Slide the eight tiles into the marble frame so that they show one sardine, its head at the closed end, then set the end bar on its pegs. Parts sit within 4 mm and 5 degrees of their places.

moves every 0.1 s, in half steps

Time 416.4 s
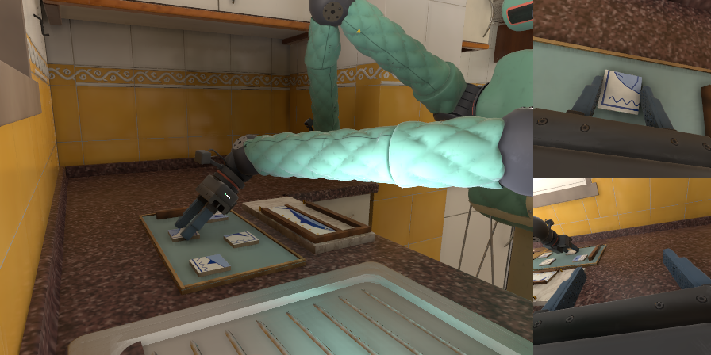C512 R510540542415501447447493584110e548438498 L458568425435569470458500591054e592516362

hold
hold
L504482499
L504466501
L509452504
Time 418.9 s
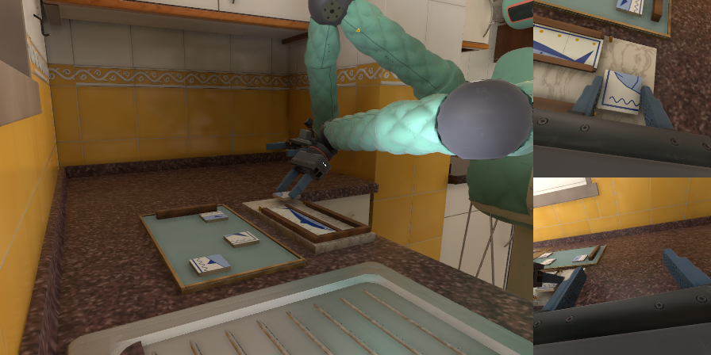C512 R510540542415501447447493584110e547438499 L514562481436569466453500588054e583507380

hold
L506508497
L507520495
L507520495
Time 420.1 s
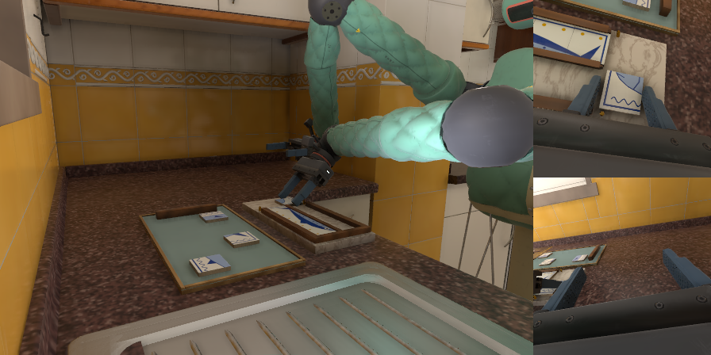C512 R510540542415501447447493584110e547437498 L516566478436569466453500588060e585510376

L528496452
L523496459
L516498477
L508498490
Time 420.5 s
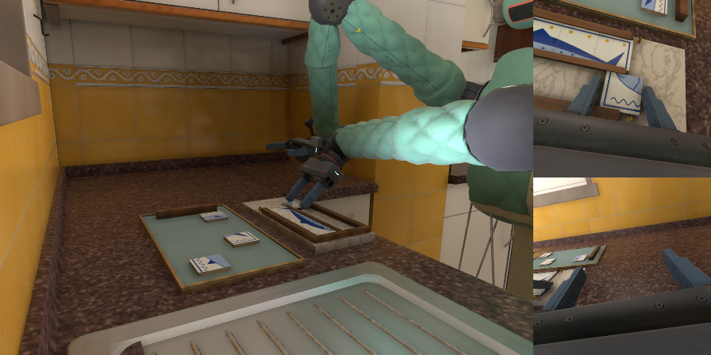C512 R510540542415501447447492584110e547437499 L521566470436569466454500589060e588509368

hold
hold
hold
L502482502
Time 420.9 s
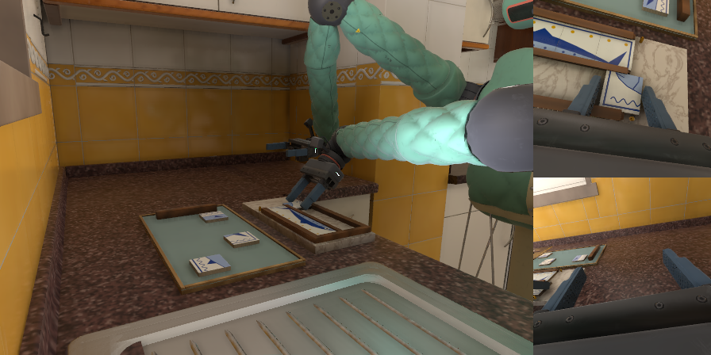C512 R510540542415501447447493584110e547438499 L521566470436569466453500589060e588509368

L498468502
L492460501e498482502
L483462495502500500506e500482500
L455466486e500484498
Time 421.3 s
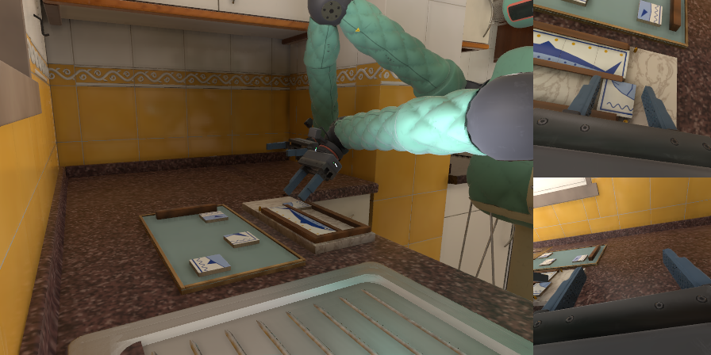C512 R510540542415501447447493584110e547437499 L518559470436569467453500588065e588505368

L426478475
L400484468
L388492464500500498500
L381502463
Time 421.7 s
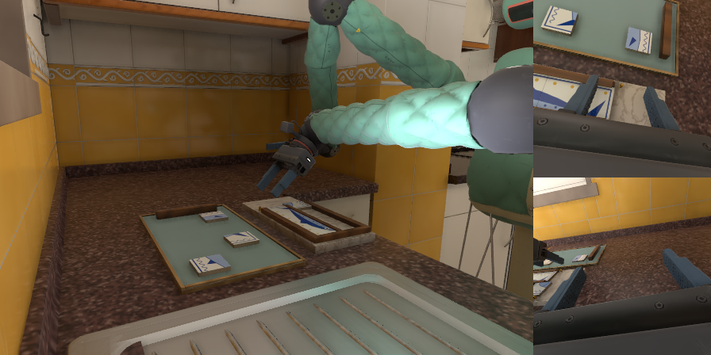C512 R510540542415501447447492584110e547437499 L499556464437570467453500588066e588504369

L379508461502500500500e487510527
L394516465e485516531
L413518471
L444518482
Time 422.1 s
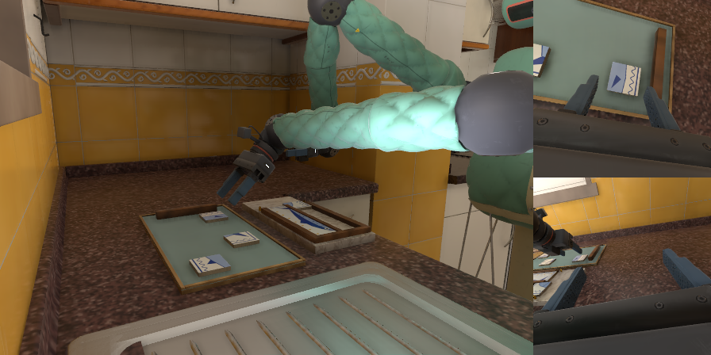C512 R510540542415501447447493584110e547437499 L478559457438571467453500588066e585505374

L472512489
L491504496
L500500498500500500500
hold
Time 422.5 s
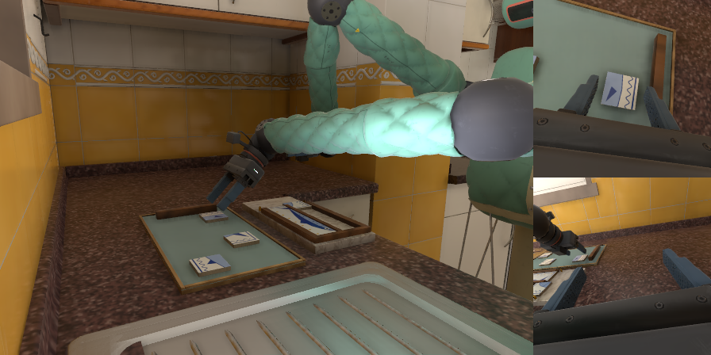C512 R510540542415501447447493584110e547437499 L472562455438571467453500588066e585507375

hold
L487510494
L476522490
L478528490
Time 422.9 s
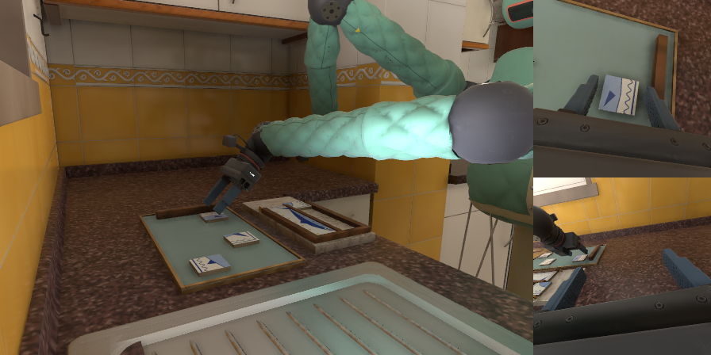C512 R510540542415501447447493584110e547437499 L469564454438571467453500588066e584509377

L489522494
L497512496
L504502497
hold
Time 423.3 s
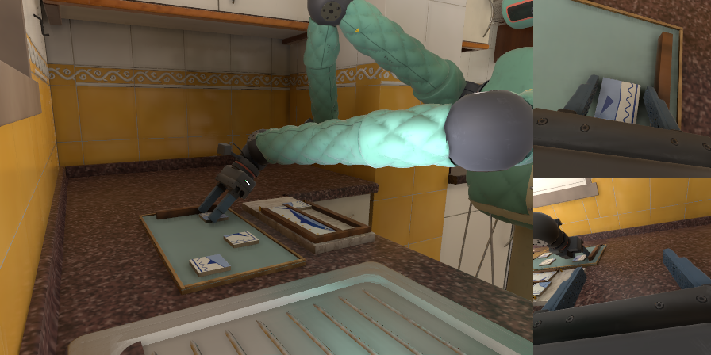C512 R510540542415501447447493584110e547437499 L467568453438571467453500588066e584511377

hold
L502498500500500500478
hold
hold
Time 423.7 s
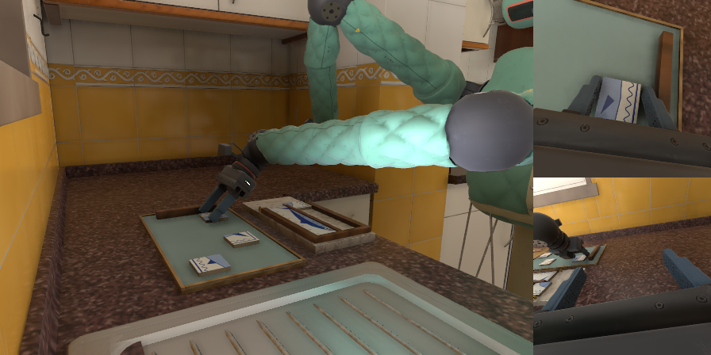C512 R510540542415501447447493584110e547437499 L467569453438571467453500588054e584511377

hold
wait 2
L502480498
L504464499
L509450502500506500500
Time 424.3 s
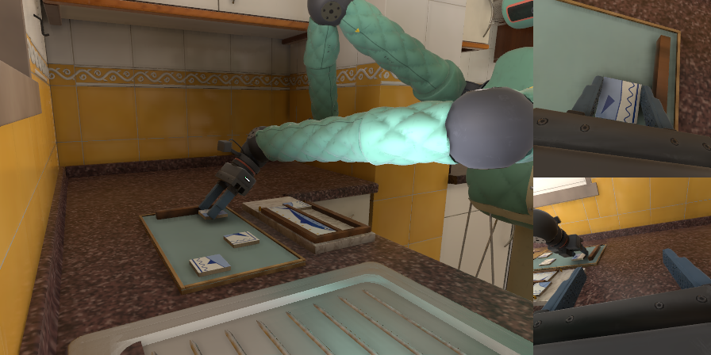C512 R510540542415501447447493584110e547437499 L467567453438571467453500588054e584509377

L518450511500514500500
L535456526500534500500
L557466544500556500500e524486445
L576480557500574500500e537494426
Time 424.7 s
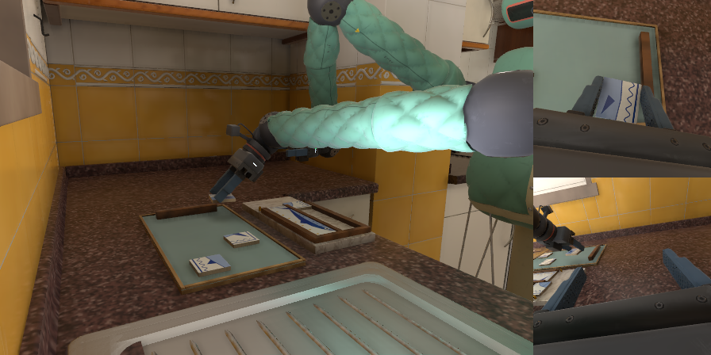C512 R510540542415501447447493584110e547437499 L472558457433571478469500595054e588504369

L590490567502586500500e539504424
L592496570502592500500e540508430
Re498506498 L592500570502592500500e534502445
Re499506496 L592504568502588500500e527498458
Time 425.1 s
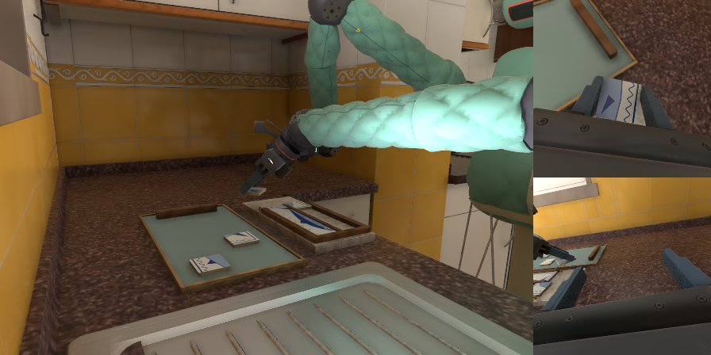C512 R510540542415501447447492584110e547437499 L492556473435571526537500593054e596503354

Re500502502 L587508565502582500500e516478477
L580512560502578500500e508480490
Re498502498 L575518553500572500500
L558518540500554500500
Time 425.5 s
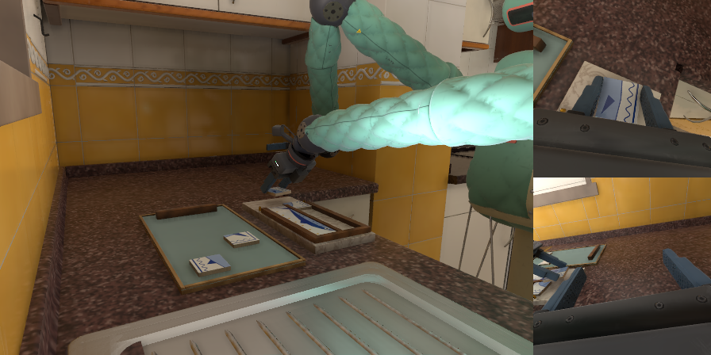C512 R510541542415501447447493584110e548438499 L506559484455571554577500564054e599499351

L535512524502532500500
L518514509502514500500
hold
hold
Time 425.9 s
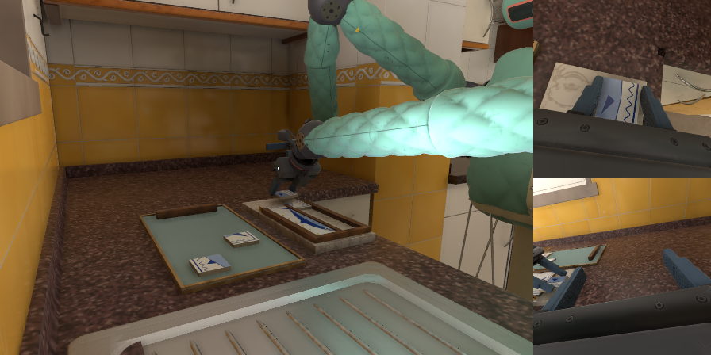C512 R510540542415501447447493584110e547437499 L512562489467571563588500547054e599502350

L504496501
hold
hold
hold
L502498500
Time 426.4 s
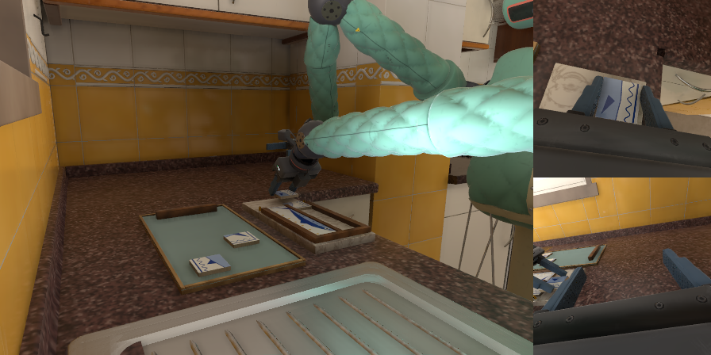C512 R510540542415501447447493584110e547437500 L512562489467571563588500547054e599502350

hold
hold
L505508495
L506518491
L506520491
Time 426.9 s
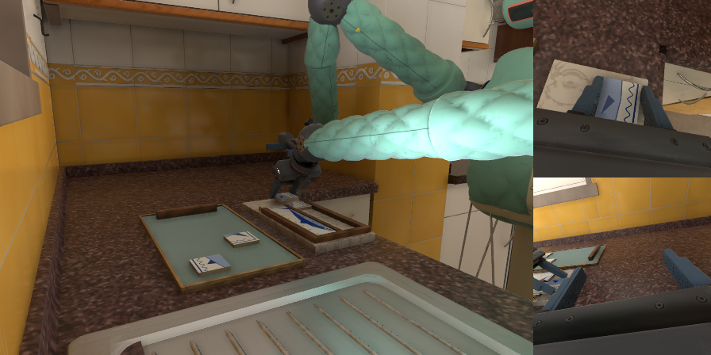C512 R510540542415501447447493584110e547437500 L512564488467571562588500547054e599504350

L507512493
L512506479
L520500466
L523500461
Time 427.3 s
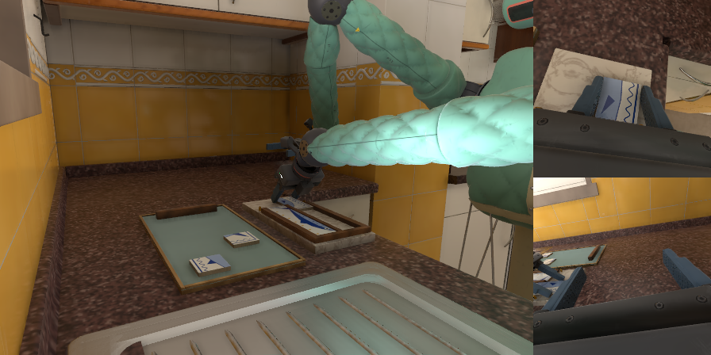C512 R510540542415501447447493584110e547437500 L514566484467571562588500547054e602505346

L520500468500500500510
L512500479
hold
hold
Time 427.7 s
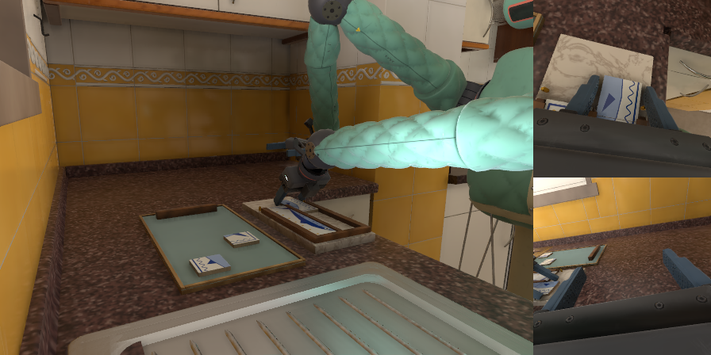C512 R510540542415501447447492584110e547437500 L517566480467571562588500547064e605505343

hold
hold
L502484502
L502470500500502500500
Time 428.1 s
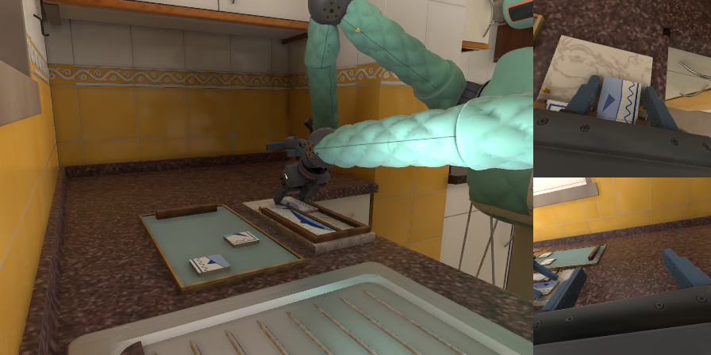C512 R510540542415501447447493584110e547437500 L517565480467571562588500547064e605505343

L501458492498504500500
L496460480496510499503
L483466452491524498500
L469476422487538494500
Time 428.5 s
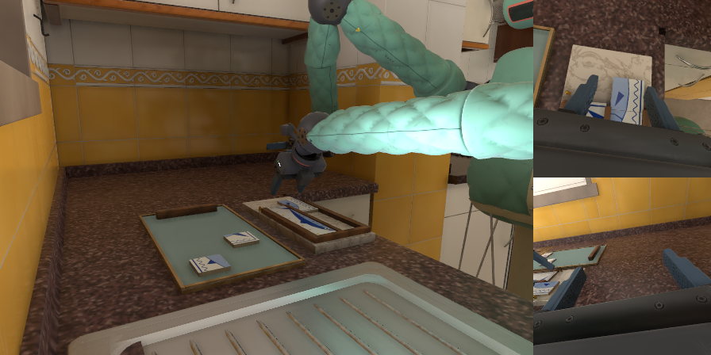C512 R510540542415501447447493584110e547437500 L515558475473573562592501539066e606503341

L458484394483552495500
L454494382479560496500
L453498377477564498500
L450498375476564500500
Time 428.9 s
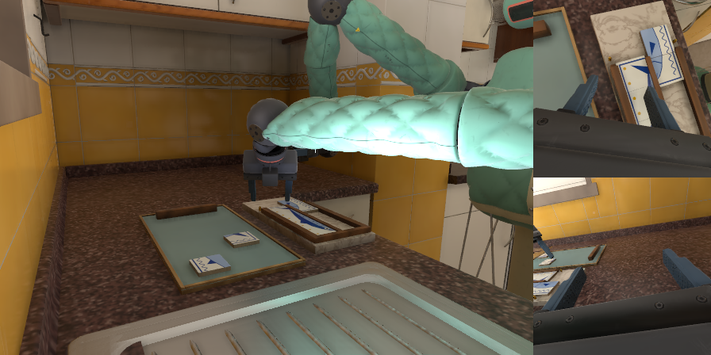C512 R510540542415501447447492584110e547437500 L505557451501582557600500499067e605508343

L450498375476564504500
L450498371477564508500
L449500369477564510500
L447502367476564513500e458476559
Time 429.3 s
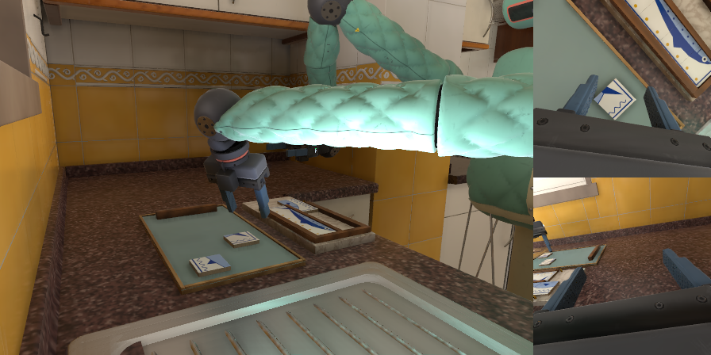C512 R510540542415501447447493584110e547437500 L493557421521591536586501449067e599505350

L448506371477564517500
L448510371479562518500
L452518383483556517500
L459520400486548515500
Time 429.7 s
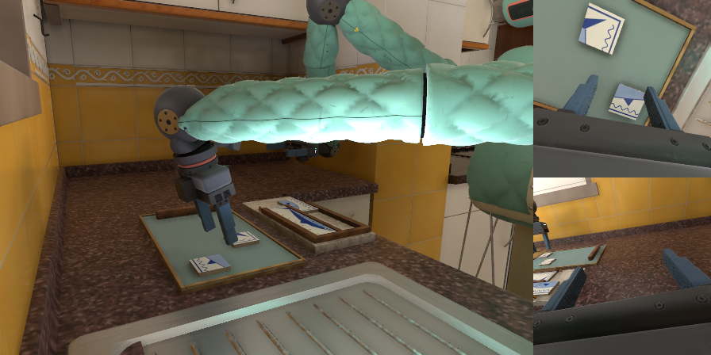C512 R510540542415501447447493584110e546437500 L482560396521596516557501418067e595501356

L473520434490532512500
L487514464493518507500
L495506487495508505500
hold
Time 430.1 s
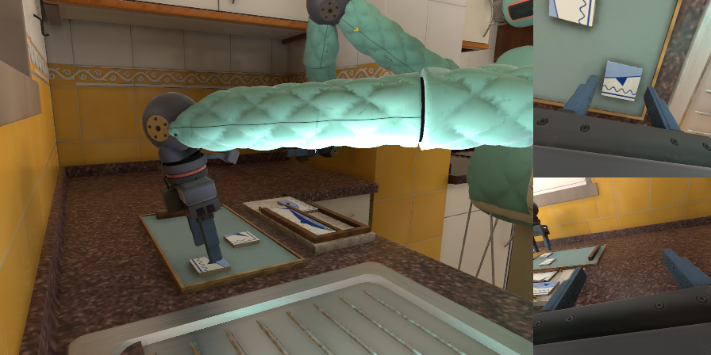C512 R510540542415501447447493584110e546437500 L479564389519598510547500412067e594501358

L502496500
hold
hold
hold
L507512503
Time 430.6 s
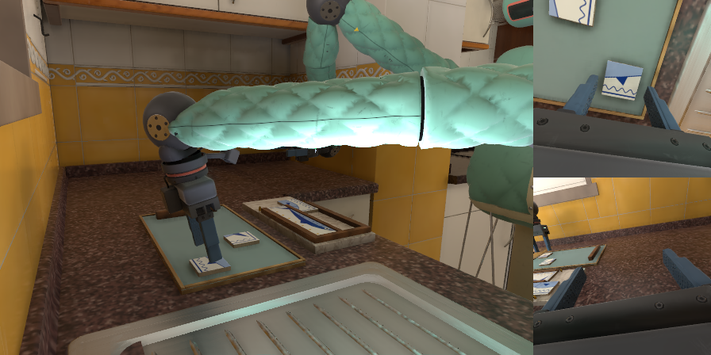C512 R510540542415501447447493584110e546437500 L479563389518598510547500412067e594501358

L511524504
L511526502
L506520501
L504514501
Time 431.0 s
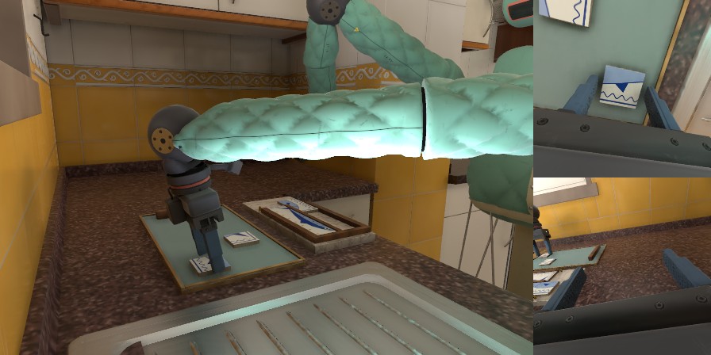C512 R510540542415501447447493584110e546437500 L480569390518598510547500412067e595504357

L504506501
hold
hold
L504496499500500500477
hold
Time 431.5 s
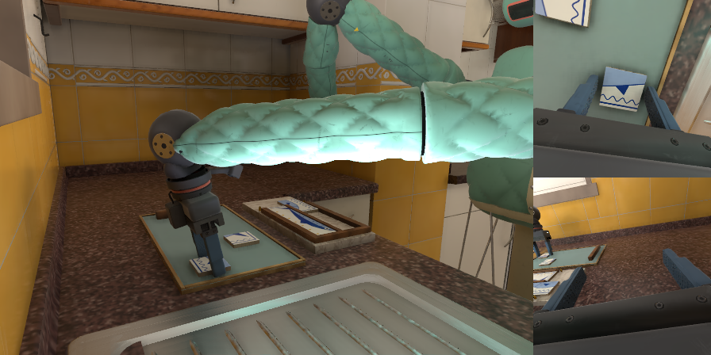C512 R510540542415501447447493584110e546437500 L480570390518598510547500412067e595504357

hold
L502498500
hold
L504498499
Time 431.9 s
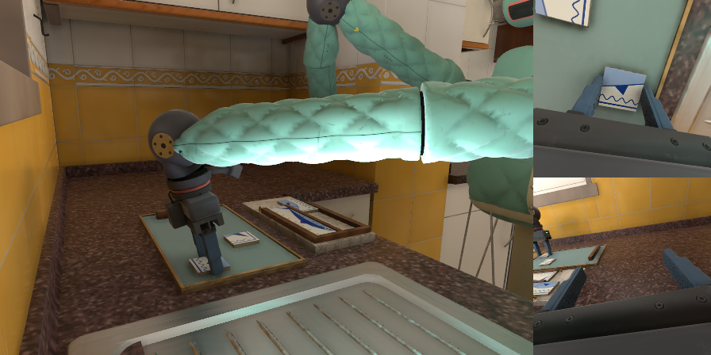C512 R510540542415501447447493584110e546437500 L480570390519598510547500412054e594504357

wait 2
L504482499
L504466499
L505452507500494500500
L510452519500484500500
